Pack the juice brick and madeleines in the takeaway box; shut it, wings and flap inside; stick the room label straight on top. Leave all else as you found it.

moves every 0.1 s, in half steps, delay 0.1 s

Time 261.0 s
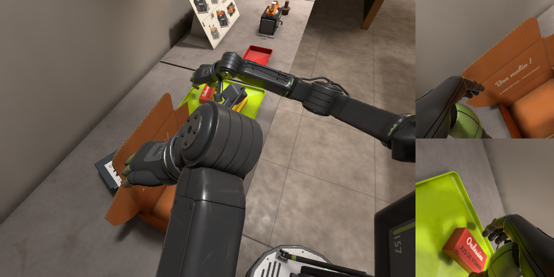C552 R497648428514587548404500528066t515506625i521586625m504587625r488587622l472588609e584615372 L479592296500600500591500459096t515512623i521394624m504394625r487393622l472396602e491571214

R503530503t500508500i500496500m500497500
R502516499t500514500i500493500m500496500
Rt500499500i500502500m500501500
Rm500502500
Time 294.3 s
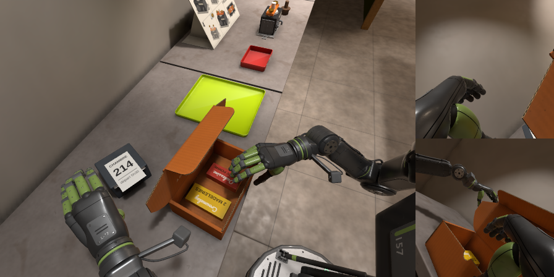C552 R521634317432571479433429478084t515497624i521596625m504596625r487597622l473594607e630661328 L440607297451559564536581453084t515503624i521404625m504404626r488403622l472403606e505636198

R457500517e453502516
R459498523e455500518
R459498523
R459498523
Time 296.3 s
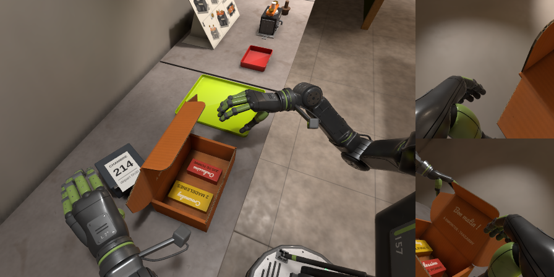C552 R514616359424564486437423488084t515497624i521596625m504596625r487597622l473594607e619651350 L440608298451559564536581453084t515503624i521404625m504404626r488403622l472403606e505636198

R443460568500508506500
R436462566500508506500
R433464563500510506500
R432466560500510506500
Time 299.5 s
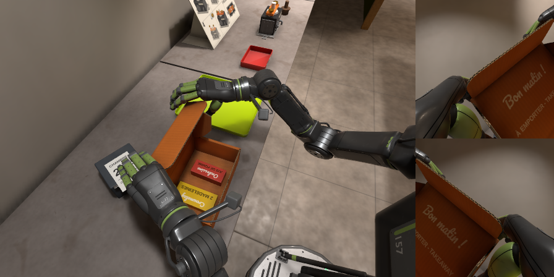C552 R484609356430572494429430493084t514497624i521596625m504596625r487597622l473594607e589644353 L464611310456572554545570444084t514503624i521404625m504404626r488403622l472403606e512642214

hold
Lt505499500
R502498495t503506500i500494500m500495500r500495500l500498501 L506498498t503495500i500506500m500504500r500504500l500504502
R512500492499496504500t502506500 L520500495503496501500t502495500e504506494
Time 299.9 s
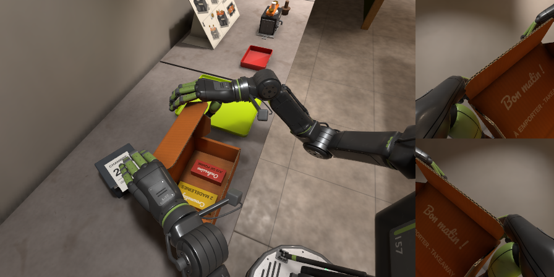C552 R484609356431572494429430493083t514497624i521595625m504595626r487596622l473594607e589644353 L464611310456572553546569444083t514502624i521405625m504405626r488404622l472404607e512642214

R525504485497492510500m500495500r500495500 L535502492506492504500t501494500m500504499r500505500e510514486
R535508484496492518500t502506501i500498500m500499500 L546506486514494510500t502494501i500502501m500501500e529532475
R542514486496496525500t503510501i500496501m500498500 L547512482520498516500t503488501i500505501m500502500l500501500
R545518484497500527500t504503501i501500500m500499500 L546518480521500518500t504497501i501500500
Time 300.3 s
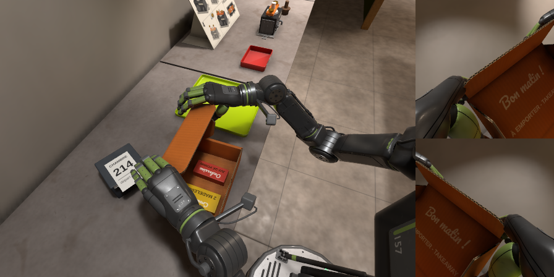C552 R490611354423563490438422491071t511504624i521589625m504591626r487591622l473592608e598649350 L472613307449564557542577452072t511497624i521411626m504408625r488409622l472407608e517648209

R543520483495500523500t505500500i500501500 L546520480520500516500t506499500i500499499
R536520483496500518500t506497500 L543522483517500513500t506502500i500498500
R531518485496500514500t506498500i500501500 L536520488511500509500t507501500i500499500
R518512490498500507500t506499500 L521512493506500504500
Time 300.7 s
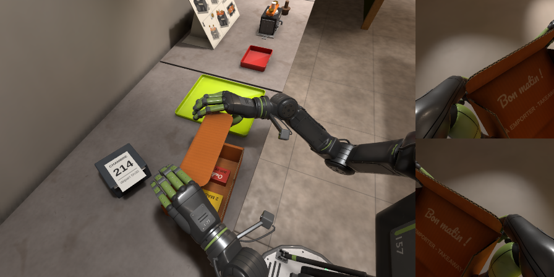C552 R498615351415551489450414493072t513503624i521590625m504590626r487591622l473592608e610656343 L480617304443551564534586462074t513497624i521407625m504410625r488409622l472408608e531658203

L508506497t506500500i500502500
Rt505500500 Li500503500
hold
Ri500499500 Li500504501
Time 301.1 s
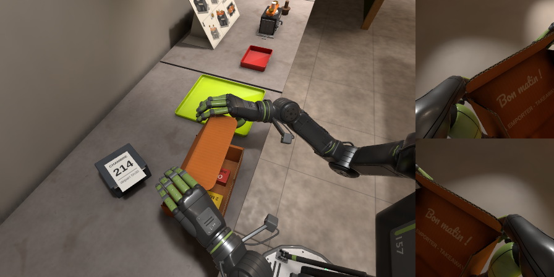C552 R499616351414550489450414493073t515503624i521591625m504590626r487591622l473592608e611656343 L481617304442550565533586462074t515497624i521408625m504410625r488409622l472408608e532658203

Rt504501501
R499500498 L500500500t504499501
R492502501 L491502503i500504501
R480502505t503501500e480502496 L481504507
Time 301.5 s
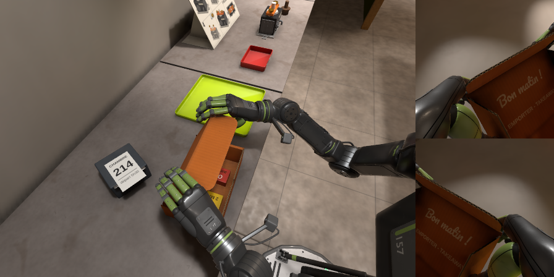C552 R498616351414550489450414493072t517503625i521590625m504590626r487591622l473592608e610656343 L480617304443550565533587462074t517498625i521409625m504410625r488409622l472408608e532658203

R469504509 L470506510t502498500i499504500
R467506509t499503500i500497500m500499500r500494500l500494501 L466506512t498496500i500502500m500501500r500506500l500505501
R486510503t498507501i500495501m500498500 L484512503t497491500i500504500m500502500
R511516494t498505501 L508518493t498488501i500505501m500503500
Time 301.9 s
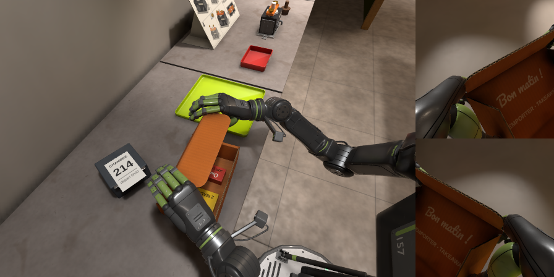C552 R493617353414550489450413493071t515504625i521590625m504589626r487586622l473587609e606655343 L476618306443550565533586462072t516496624i521408625m504411625r488413622l472412609e530657205

R525520492t500503500i500497500 L521520488t500493501i500504501m500502500
R525524492t501501500 L522524490t503499500i500503501m499500500
R519524489501500496500t502502500i499497500 L521526493497500497500t503503500i499501500m500499500
R519524487501500491500t502500500 L521526495494500494500t503504500m500498500
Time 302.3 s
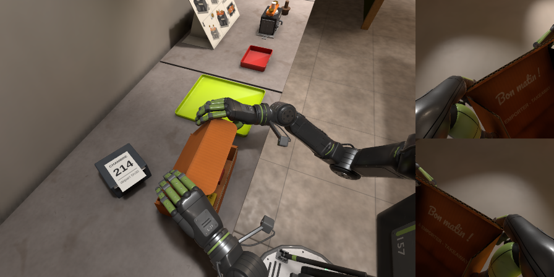C552 R498621351415551489450414493067t513506625i521589625m504588626r487585622l473586609e612657341 L481622304443551564534586462066t514492625i521410626m504412625r488415622l472413609e535660202

R522520484501500489500t502499500i500499501m500501500 L524522496491500493500t502503500i499500500
R520518485501500489500t502498500 L524520496491500493500t502502500
R513512489502500493500t502498500i500501500 L515512495
Rt502498500 L507502495499500498500t502499500i500501500
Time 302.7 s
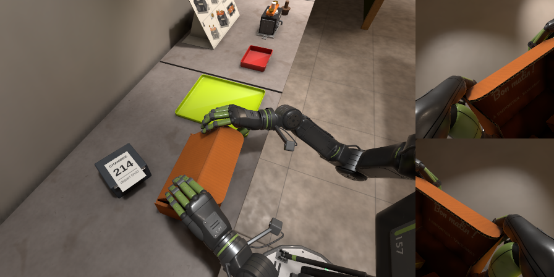C552 R502625348418557489444418492069t513505625i521589626m504589626r487585622l473586609e617657340 L485626303445557561538582457071t515496625i520409626m504411625r488415622l472413609e537661201

Lt503497500i501503500m500501500
Lt503496500
R502494499t501499500m500501500 Lm500502500r500501500l500501500
R506476513t501498500i500501500m500502500r500502500l500503500 Lr500502500l500502500
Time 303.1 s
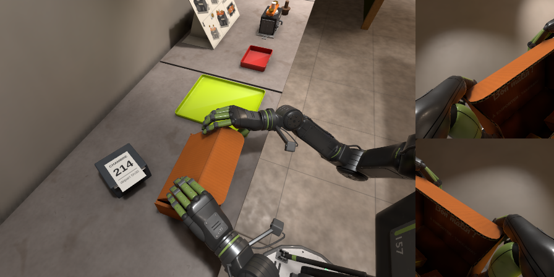C552 R502625348419557489443418492071t514503625i521589625m504589626r487585622l473586609e617657340 L485626303446557561538582457068t516494625i521411625m504412625r488415622l472413609e537661201

R514454527499500498500t501496500i500504500m500504500r500507500l499507499 Lt501499500
R527434541500502494500t501496500i500505500m500505500r500510500l500508498
R537426546499504485500i500504500r500508500l500506498 L502498499t500500499
R539430522499508466500e486442575
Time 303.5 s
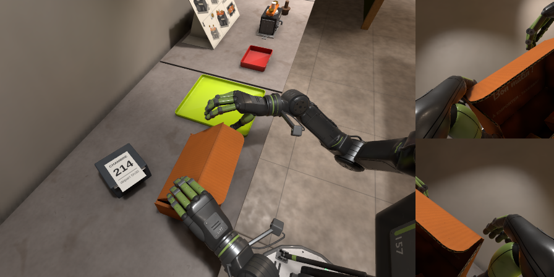C552 R508613357422562490439421493081t514499625i521594625m504594626r487594622l472595607e616651351 L485626303446557561538582457068t516494624i521411625m504412625r488416622l472415609e537660201

R533444491499514448500i500501500e466424584
R510464461501518441500e435412582 Lt500500501
R486482441500518439500e391416557 Li499500500
R471492429498518439500e357420526
